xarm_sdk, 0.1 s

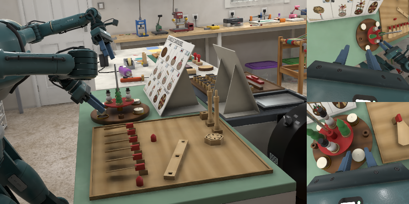R 381 95 57, 67 -1 -75, 0 -100 0, 36. L 434 381 213, 25 -51 -82, -44 -82 37, 48. Base. Camera 429 -1167 450, 12 95 -29, 99 -14 -8
right.set_servo_cartesian([381.2, 94.8, 56.6, 179.7, -41.8, 0.0])
right.set_gripper_position(281)
left.set_servo_cartesian([433.8, 381.3, 212.7, 155.7, -25.2, -17.6])
left.set_gripper_position(373)
base.move(0.0, 0.0, 0.0)

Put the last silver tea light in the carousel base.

right.set_servo_cartesian([381.2, 94.8, 54.6, 179.7, -41.8, 0.5])
right.set_gripper_position(204)
left.set_servo_cartesian([433.5, 381.6, 212.5, 155.7, -25.2, -17.6])
base.move(0.0, 0.1, 0.0)
